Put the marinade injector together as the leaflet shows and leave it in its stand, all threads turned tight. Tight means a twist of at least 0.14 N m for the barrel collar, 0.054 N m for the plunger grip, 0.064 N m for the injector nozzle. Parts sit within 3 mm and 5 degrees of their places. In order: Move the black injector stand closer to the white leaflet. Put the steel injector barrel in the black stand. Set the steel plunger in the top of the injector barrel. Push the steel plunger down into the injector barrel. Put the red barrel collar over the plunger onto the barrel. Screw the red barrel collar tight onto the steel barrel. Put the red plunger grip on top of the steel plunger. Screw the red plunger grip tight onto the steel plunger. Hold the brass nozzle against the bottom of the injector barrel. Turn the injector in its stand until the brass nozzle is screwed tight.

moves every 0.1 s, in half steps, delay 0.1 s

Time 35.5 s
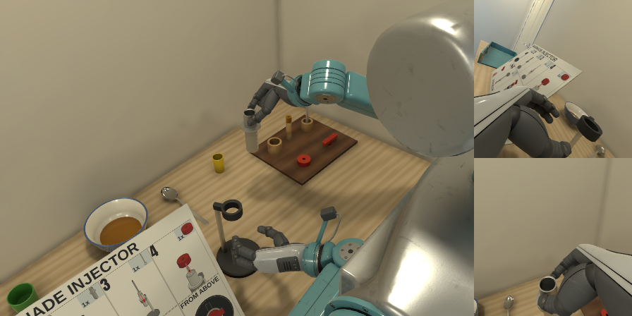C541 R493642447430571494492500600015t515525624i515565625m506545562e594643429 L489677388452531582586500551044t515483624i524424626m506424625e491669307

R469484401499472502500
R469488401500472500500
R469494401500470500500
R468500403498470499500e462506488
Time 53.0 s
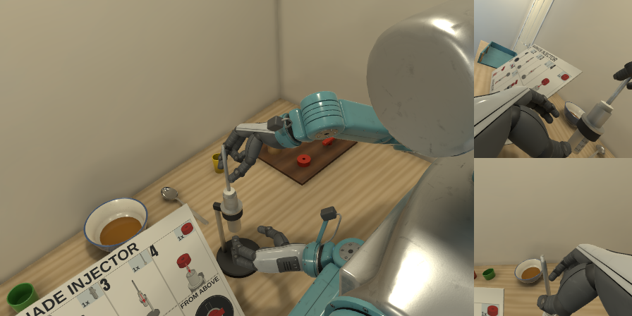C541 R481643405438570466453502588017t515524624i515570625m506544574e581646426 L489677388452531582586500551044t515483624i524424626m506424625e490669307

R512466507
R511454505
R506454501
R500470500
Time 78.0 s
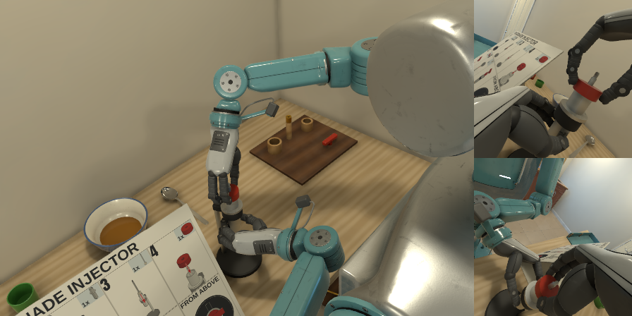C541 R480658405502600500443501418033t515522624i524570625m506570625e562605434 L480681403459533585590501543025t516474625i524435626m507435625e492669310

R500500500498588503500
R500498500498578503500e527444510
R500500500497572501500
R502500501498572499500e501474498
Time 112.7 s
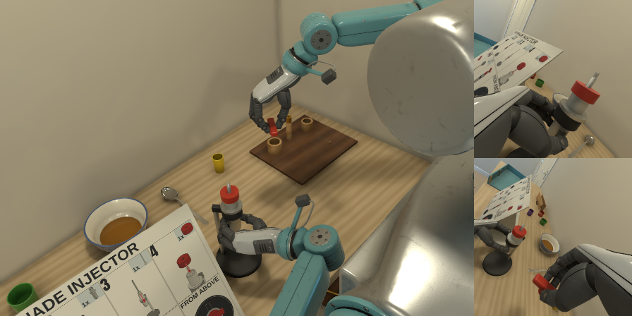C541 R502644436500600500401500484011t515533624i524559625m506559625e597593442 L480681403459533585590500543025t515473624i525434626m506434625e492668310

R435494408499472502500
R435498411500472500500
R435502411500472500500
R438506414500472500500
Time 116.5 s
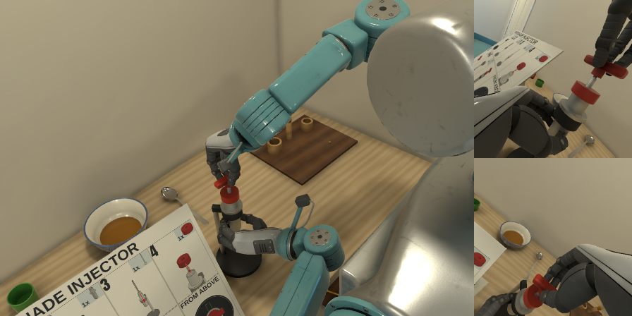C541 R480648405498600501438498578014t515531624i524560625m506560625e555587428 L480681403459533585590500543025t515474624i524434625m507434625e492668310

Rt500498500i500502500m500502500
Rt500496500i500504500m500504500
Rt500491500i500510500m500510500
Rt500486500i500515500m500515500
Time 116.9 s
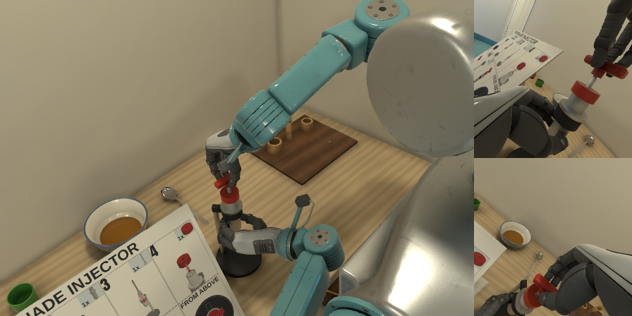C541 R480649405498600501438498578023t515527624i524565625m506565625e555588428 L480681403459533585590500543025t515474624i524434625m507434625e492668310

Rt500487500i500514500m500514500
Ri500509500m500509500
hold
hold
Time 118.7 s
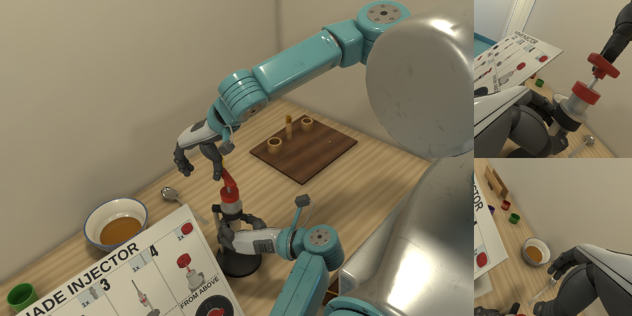C541 R467649411500600500407500538050t516515624i524579625m506579625e556591430 L480681403459533585590500543025t515474624i524434625m507434625e492669310

R544500501500468500500
R544502482500468500500
R537502467500470500500t500499501e529498513
R524500454500470500500t500498501e511496505
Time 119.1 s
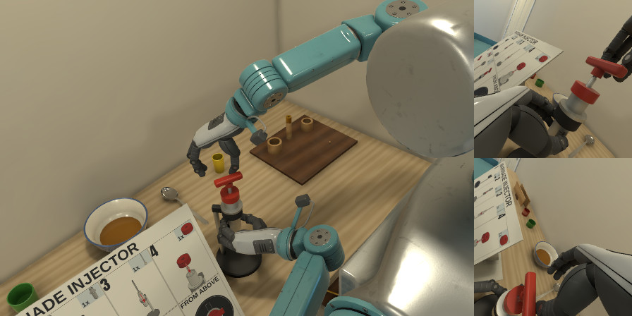C541 R476649410499600501401499513048t515516624i524579625m506579625e567592436 L480681403459533585590500543025t515474624i524434625m507434625e492669310

R508500446498470499500e498498499
R488498448498468499500e482498491
R473500453500468500500
R461502469500470500500
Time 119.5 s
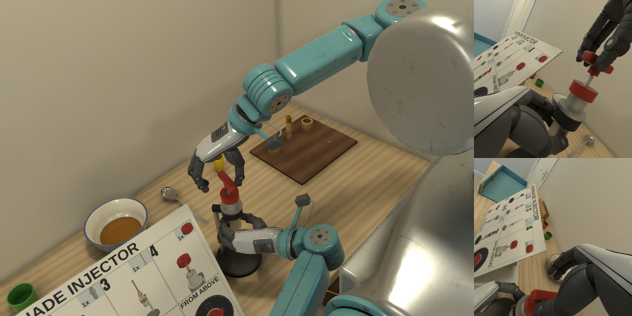C541 R475649399500600500401500489051t514513625i524579625m506579625e564591434 L481681403459532585590500543025t516474624i524434625m507434625e492668310

R456502487500470500500t501500499
R460500508500470500500t501501499
R467500522500470500500
R484500533499468502500
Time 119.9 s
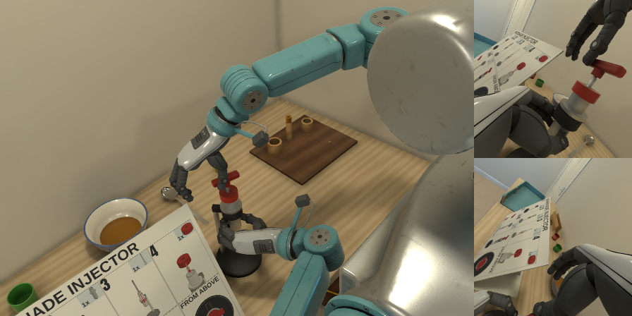C541 R467649399500600500405500468051t516513624i524579625m506579625e557595431 L480681403459533585590500543025t516474624i524434625m507434625e492668310

R502500539499468502500t499501500
R522502537500468500500
R535502527502468501500
R547500508502468501500
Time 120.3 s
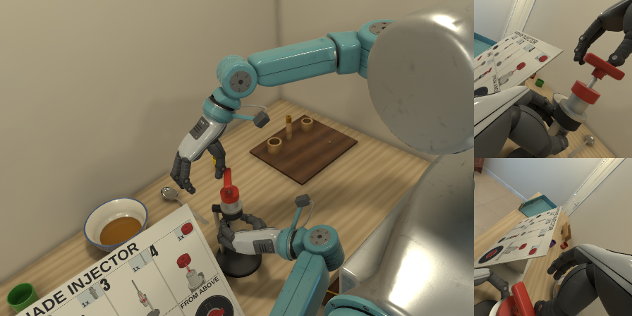C541 R470649406499600500415499447049t515515624i524579625m506579625e560601432 L480681403459533585590500543025t515474624i524434625m507434625e492668310

R552500492500470500500t499499500
R546500475500470500500
R537500459501470498500e509500505
R519500451501468498500e489498495
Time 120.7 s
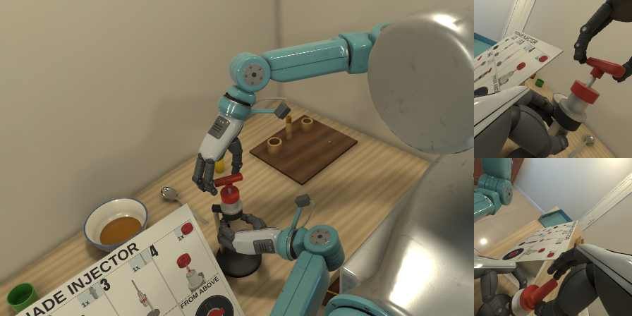C541 R480649401499600500429499430050t514514624i524579625m506579625e565602435 L480681403459533585590500543025t515474624i524434625m507434625e492668310

R504500448498468499500t501500500
R485500456498470499500
R472500466500470500500
R463500484500470500500t501501500
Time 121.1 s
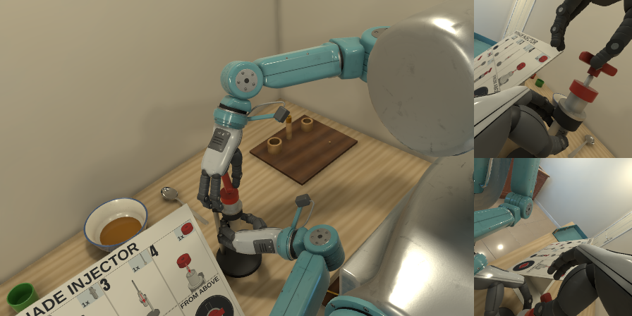C541 R478649392500600500447500415051t515513624i524579625m506579625e557604431 L481681403459532585590500543025t516474624i524434625m507434625e492668310

R461500502500470500500 Lt499485496m500506498
R470502522500468500500
R483502534500468500500
R500500542500470500500
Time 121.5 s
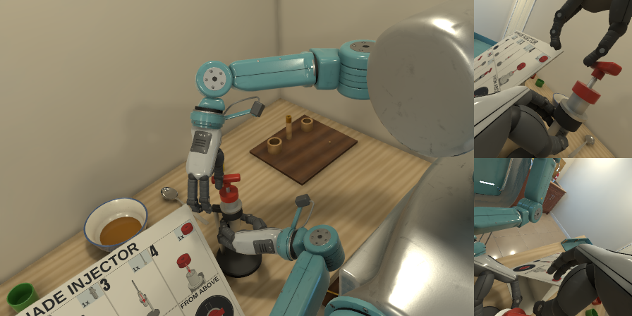C541 R471649395500600499468499405049t516515624i524579625m506579625e546605423 L480681403459533585590500543025t515474624i524434625m507434625e492668310

R519500542502470501500
R536500534502468501500
R549500523500468500500
R552500507501470498500t500499501e522496521
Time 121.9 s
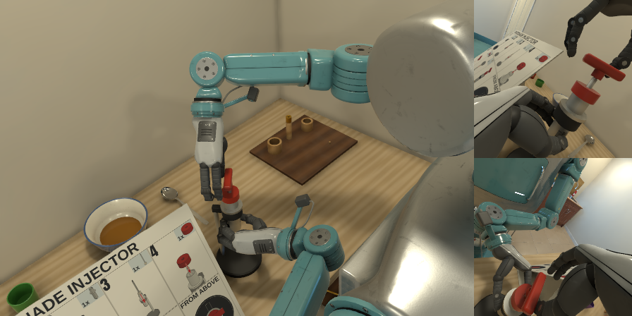C541 R478649402499600499490499400049t515515624i524579625m506579625e547605423 L480681403459533585590500543025t514474624i524434625m507434625e492668310

R548500495501470498500t500499501
R511500505500470500500
R478498520500472500500
R473498516501482498500
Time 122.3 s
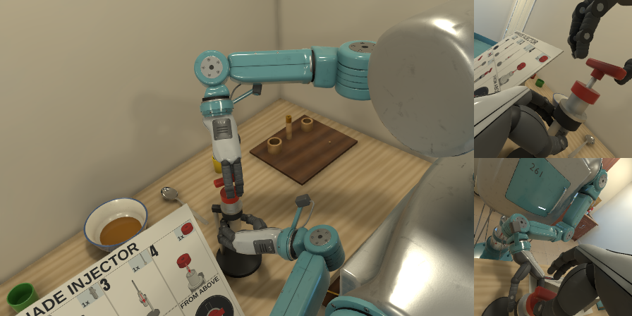C541 R481649404500600499512499401050t515514625i524579625m506579625e544604420 L480681403459533585590500543025t515474624i524434625m507434625e492669310

Rt500500499
hold
Lt502485496i498510498
Rt500503500i500497500m500497500
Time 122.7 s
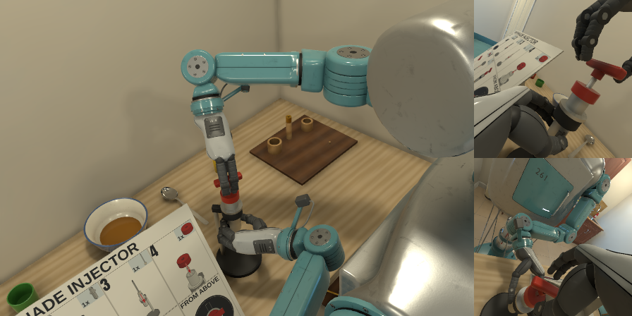C541 R480649405500600500515500401050t515514624i524579625m506579625e541603417 L480681403459533585590500543025t515473624i524434625m507434625e492669310

Rt500505500i500495500m500495500
hold
Rt500504500i500495500m500495500
Rt500504500i500495500m500495500
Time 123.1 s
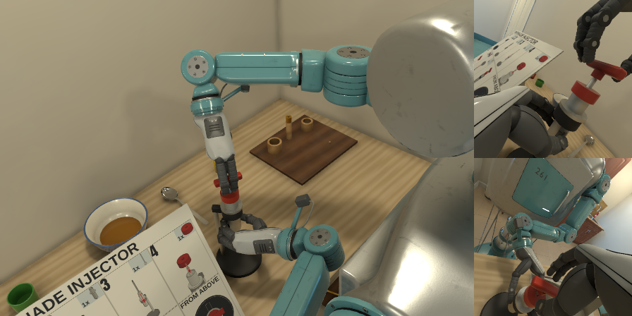C541 R480649405500600500515500401040t515519624i524574625m506574625e541603417 L480681403459533585590500543025t515474624i524434626m507434625e492669310

Rt500504500m500495500
Rt500504500i500495500m500495500
Rt500504500i500495500m500495500
Rt500504500m500495500
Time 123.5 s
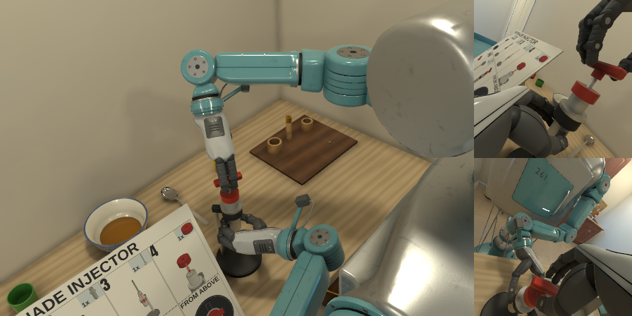C541 R480649405500600500515500401030t515523624i524568625m506568625e541603417 L480681403459533585590500543025t515474624i524434626m507434625e492669310

Rt500504500i500495500m500495500
Rt500504500i500495500m500495500
Rt500504500i500495500m500495500
Rt500505500i500495500m500499500
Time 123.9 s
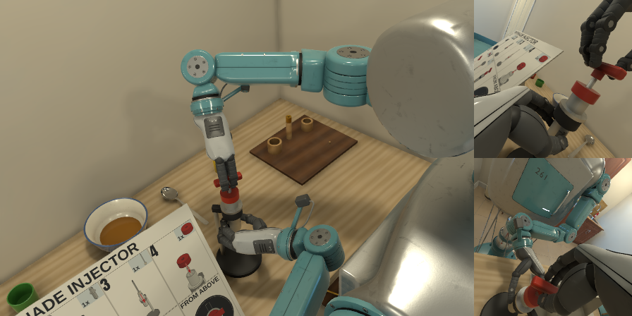C541 R480649405500600500515500401020t515528624i524562625m506562625e541603417 L480681403459533585590500543025t515474624i524434626m507434625e492669310

Rt500505500i500495500m500501500
Rt500505500i500495500
Rt499500500i500495500
Rt500505499i500498499m500497499
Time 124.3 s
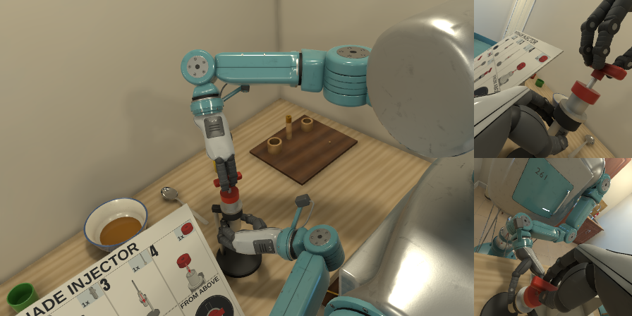C541 R480649405500600500515500401015t515531625i524558626m506563626e541603417 L480681403459533585590500543025t515474624i524434626m507434625e492669310

Rt501515495i498493497m500492497
Rt503524491i497490495m499488495
Rt503526490i497488495m499488495
Ri498487495
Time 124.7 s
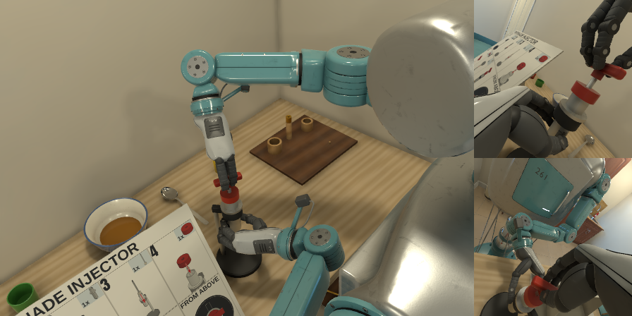C541 R480649405500600500515500401011t515533624i523558625m506561625e541603417 L480681403459533585590500543025t515474624i524434626m507434625e492669310

hold
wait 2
R500504500
R500508500500506500500
R499508502500540500500
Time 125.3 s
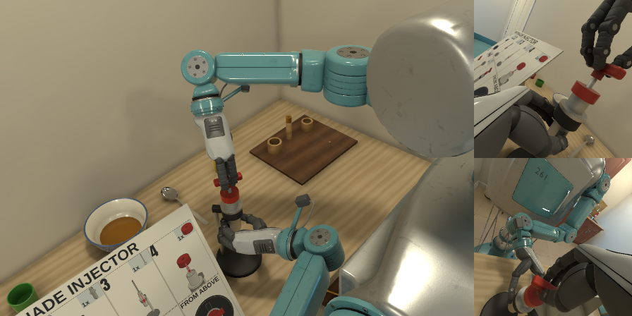C541 R480649405500600500514500401011t515533624i524557625m506561625e541604418 L480681403459533585590500543025t515474624i524434626m507434625e492669310

R500508504500578500500e576512571
R501508506500598500500e598506577
R502508504499602502500e595498566
R502508501499602502500
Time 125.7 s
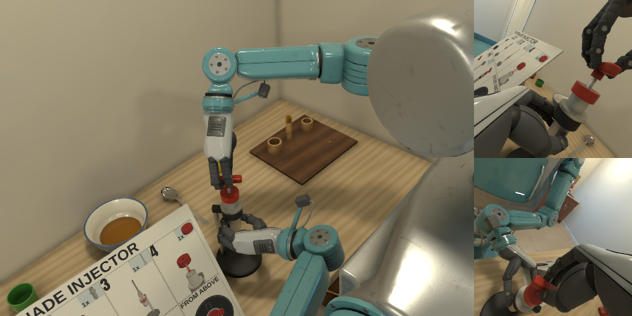C541 R480649405500600501461501408011t515533624i524557625m506561625e558604432 L480681403459533585590500543025t515473624i524434626m507434625e492669310

R502508501497600501500
R502508501497594501500
R502508501500590500500
R502508501500586500500
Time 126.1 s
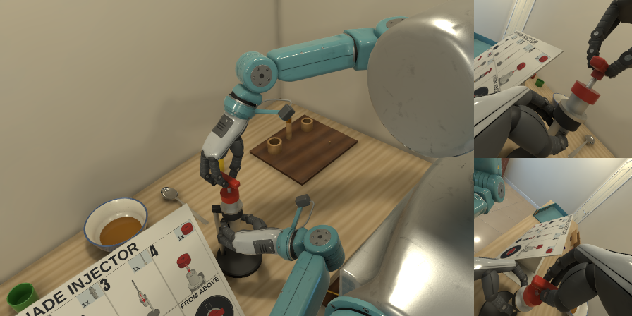C541 R480649405500600500411500455011t515533624i524557625m506561625e570597437 L481681403459533585590500543025t515473624i524434626m507434625e492669310

R503508499498584499500e502500501
R502508501497574501500e496522500
R501506503499546502500e494520499
hold
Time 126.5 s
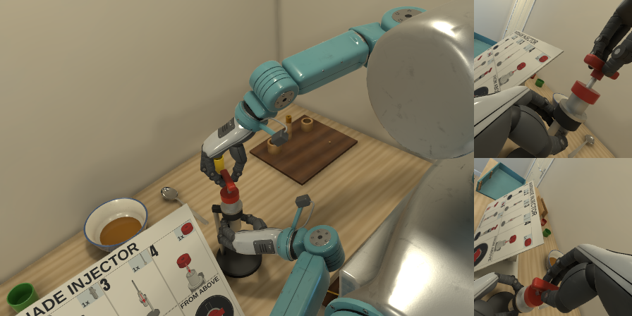C541 R480649405499600500400499507011t513533624i524556625m507562625e569598437 L481681403459533585590500543025t514473624i524434626m507433625e492668310

Rt507524490m499487494
hold
Rt505516495i498492497m499491497 Lt502491498i499507498m499505499
Rt500504499i500498499m500498499 Lt500498500i500502500m500501500
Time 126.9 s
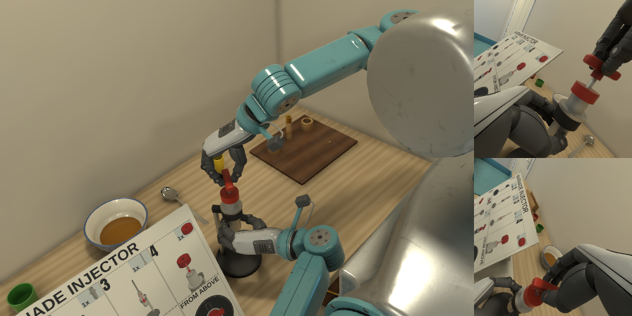C541 R480649405499600500401499510011t513533624i524556625m507562625e569598437 L481681403459533585590500543025t514473624i524434626m507433625e492669310

Rt499500500i500501500m500501500 Lt500501500i500499500m500499500
Rt499499500i500501500m500502500 Lt500502500i500499500
Rt500498500i500502500m500502500 Lt500502500i500498500m500498500
R501504503500502500500t500498500i500502500m500502500 Lt500502500i500498500m500498500
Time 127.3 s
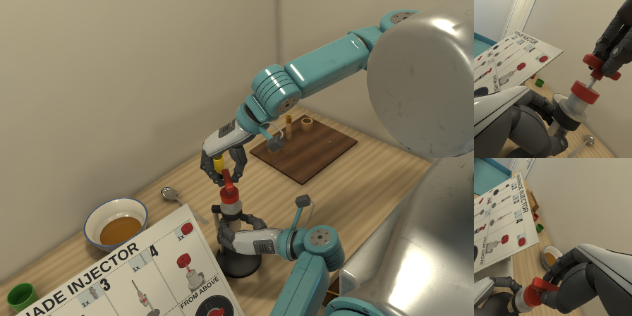C541 R480650405499600500401499510015t513531624i524558625m507564625e569598437 L481681403459533585590500543029t514475624i524432626m507431626e492669310

Rt501493500i500510500m500507500 Lt500506500i499492499m500493499
Rt502492500i500513500m500509500 Lt501507500i500492499m500492499
Ri500510500m500506500 Li500494499m500495500
Rm500501500 Lm499498500
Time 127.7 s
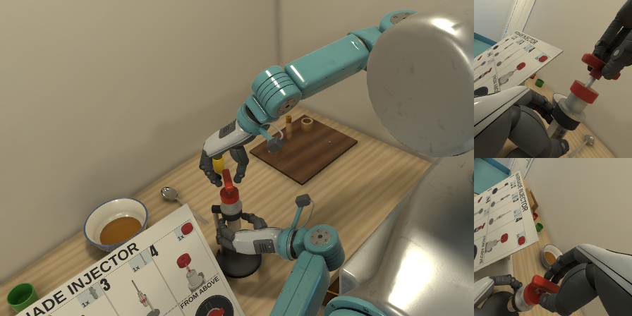C541 R480650405499600500401499511031t514525624i524569625m507571625e569599437 L481681403459533585590500543041t514481624i524424626m507424625e492668310

Rm500499500
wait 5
R501502498
Rt501500500
hold
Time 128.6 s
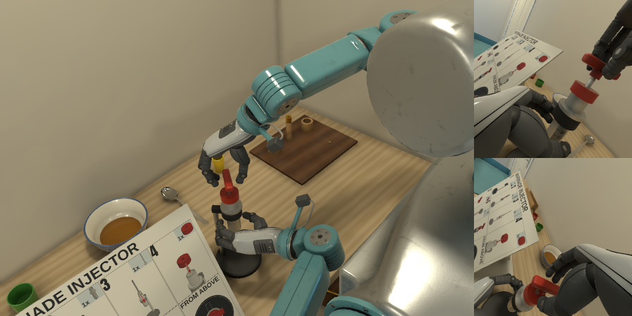C541 R480650405499600500401499511034t514523624i524571625m507571625e569599437 L481681403459533585590500543044t515482624i524423625m506424625e492668310

hold
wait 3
R502472501t500499500i499501500m500501500
R505450508498504499500
R522460537490520501500i500501500 L500500500
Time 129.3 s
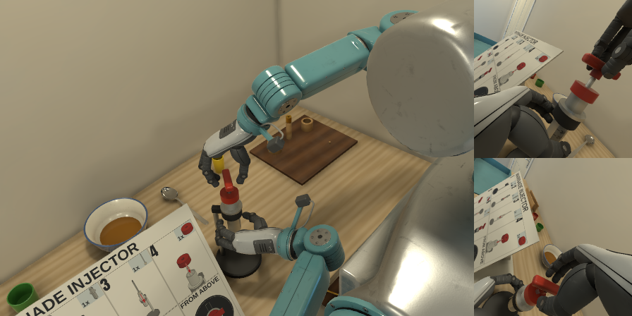C541 R480646405499600500401499512034t515522624i524571625m507572625e570596437 L480681403459533585590500543044t515482624i524423625m506424625e492668310

R543492571479538503500
R555514590474548508500e589518524
R556528591475550510500
R554532588477550511500
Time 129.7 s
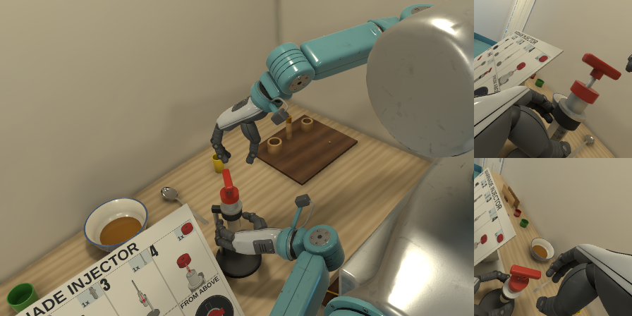C541 R489645420493599486408499538036t515522624i524572625m507572625e586599441 L481681404459533585590500543044t515482624i524423625m506424625e492668310

R552536586477550514500
R554536588479550515500
R555538586481550516500
R553540585483550520500
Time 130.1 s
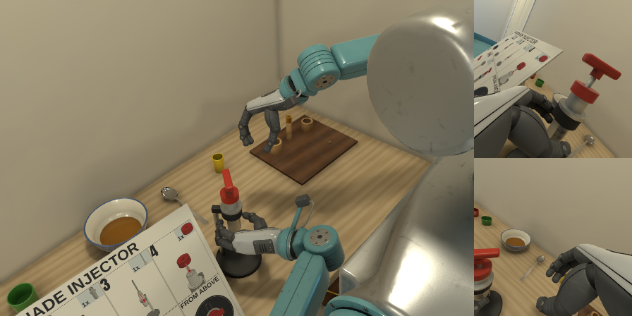C541 R499652438476594475428500569036t515522624i524572625m507572625e604606442 L480681404459533585590500543044t515482624i524423625m506424625e492668310

R553540585485550521500
R553540585486548522500e562518487
R553542582488548523500e553516486
R551544581491550525500
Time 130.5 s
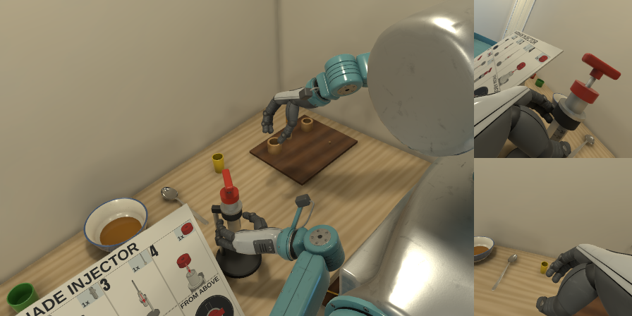C541 R510661456453586478457500590036t515522624i524572625m507572625e617611439 L481681403459533585590500543044t515482624i524423625m506424625e492669310

R549544580493550526500
R549544580495550527500
R547544581498550527500
R545546580499552528500
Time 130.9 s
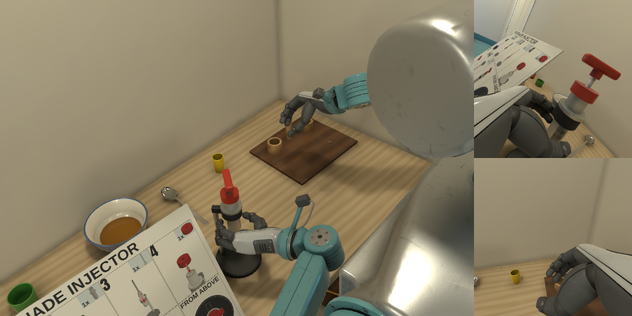C541 R520669473433574495492499600036t515522624i524572625m507572625e623618436 L480681403459533585590500543044t515482624i524423625m506424625e492669310

R542548580502552527500
R539550578505550526500
R534550578508550526500
R529552579509550527500e461584476
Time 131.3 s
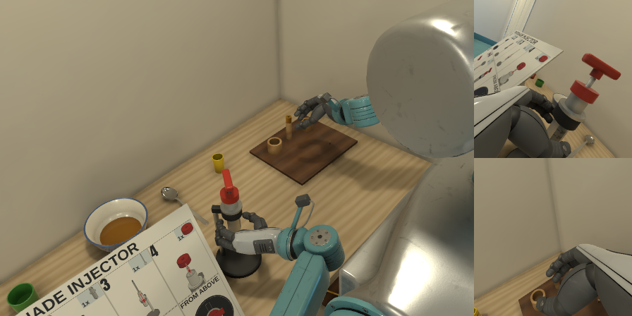C541 R528679491423559522528500596036t515522624i524572625m507572625e621629433 L480681403459533585590500543044t515482624i524423625m506424625e492669310

R521554576510550525500e446598466
R511552561510542518500e438590464
R500542542509532512500e435570469
R496524521505518508500
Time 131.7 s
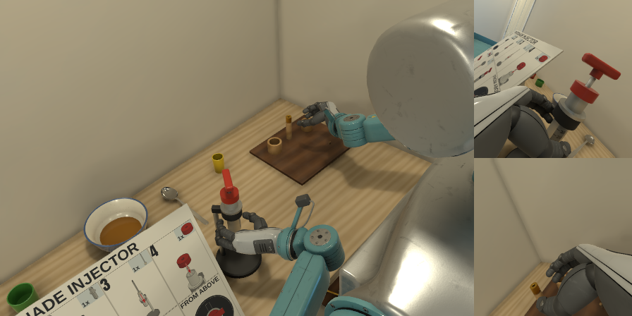C541 R532689506426545550556500583036t515522624i524572625m507572625e610646426 L480681403459533585590500543044t515482624i524423625m506424625e492669310

hold
R499498502502502501500
hold
hold
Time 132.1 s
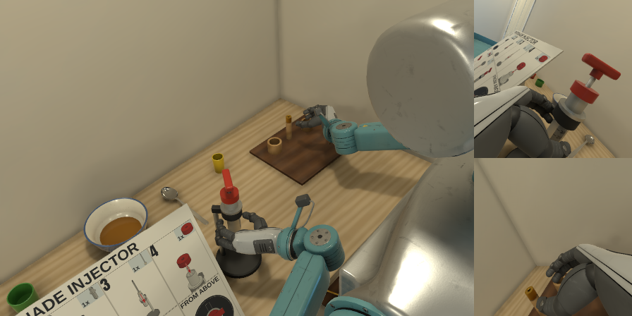C541 R532691508428542555560500580036t515522624i524572625m507572625e607648425 L481681403459533585590500543044t515482624i524423625m506424625e492669310

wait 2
R498500499
hold
R498498499
hold
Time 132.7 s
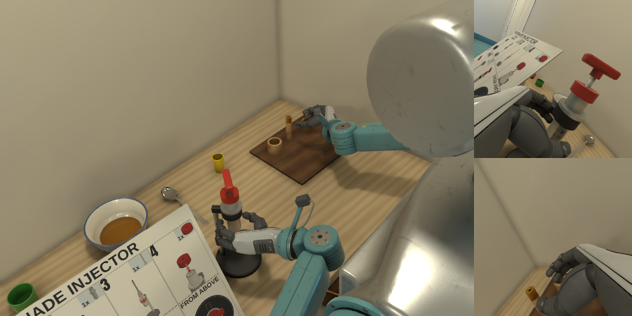C541 R531691508428542555560500580036t515522624i524572625m507572625e607648425 L480681403459533585590500543044t515482624i524423625m506424625e492669310

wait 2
Rt500499501i500502501m500499500
Rt500492502i498510502m499492496
Rt500480502i496521502m498475477
Rt500473500i495527499m499474462
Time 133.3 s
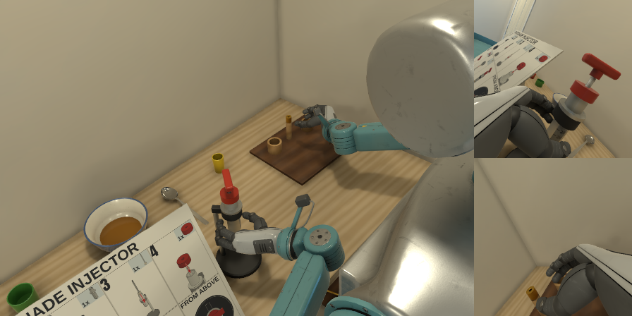C541 R531691508428542555560500580041t515517626i523578627m506567623e607648425 L480681403459533585590500543044t515482624i524423625m506424625e492669310

Rt501475497i495523496m499483460
Rt500483497m500493474
Ri496506498m501498487
Rm501499494
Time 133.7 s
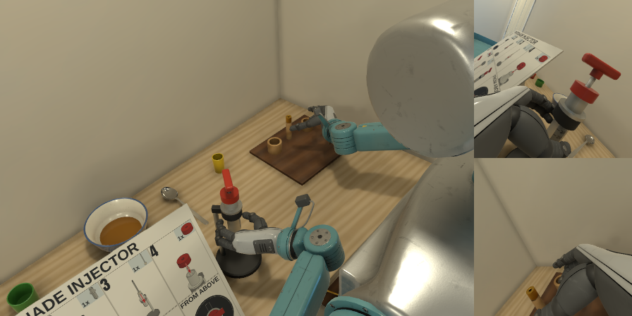C541 R531691508428542555560500580067t515491624i518602625m505544581e607648425 L480681403459533585590500543044t515482624i524423625m506424625e492669310

Rm501500496
R493506507t500507501i499492501
R478514520t500513502i499486502e460516492
R470520526t500516501i499484501e443524486
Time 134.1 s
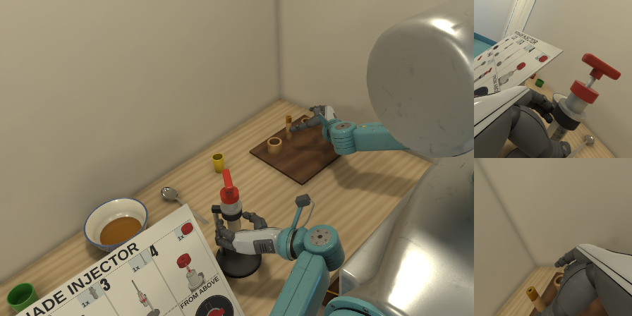C541 R530692509428542555560500580066t515491624i515601625m506543575e604649425 L481681403459533585590500543044t515482624i524423625m506424625e492669310

R469520523t500513500i500487500e440520486
R473516521t500511500i500489500e442514488
R475514517t500512500i500488500e444510489
R481514512t500514500i500488500e456506491
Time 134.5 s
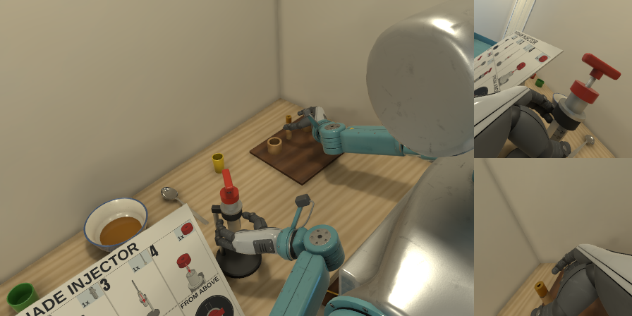C541 R524696514428542554560500580041t515508624i515584625m506543575e591652422 L480681403459533585590500543044t515482624i524423625m506424625e492668310

Rt500511500i500494500
Rt500507500i500495500
Rt501502499i501493499m500500499
Rt500499500i500498500m499500500
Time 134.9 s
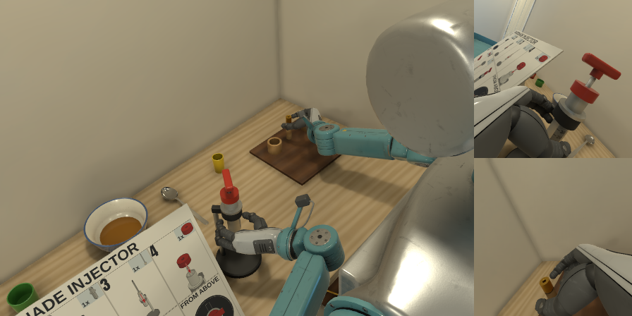C541 R522697515428542555560500580024t515520625i515574625m507543574e589653422 L481681403459533585590500543044t515482624i524423625m506424625e492669310

Rt500502500i500497500
Rt501510499i501491499m500500498
R502500501t500501500i500499500m500501500
Rt500499500i500503500
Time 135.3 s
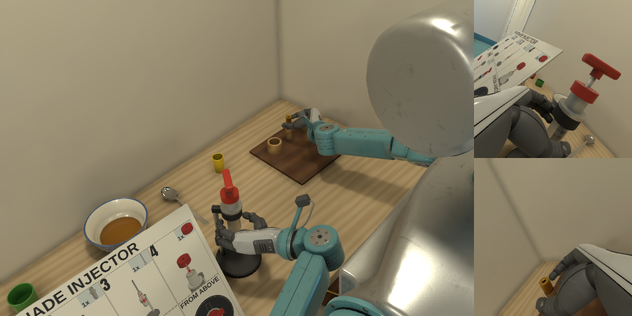C541 R522697515428542555560500580015t516525624i516567625m506543573e589653422 L480681403459533585590500543044t515482624i524423625m506424625e492668310

R501500503m500500501
Ri499503500
hold
Rt500503500i500498500
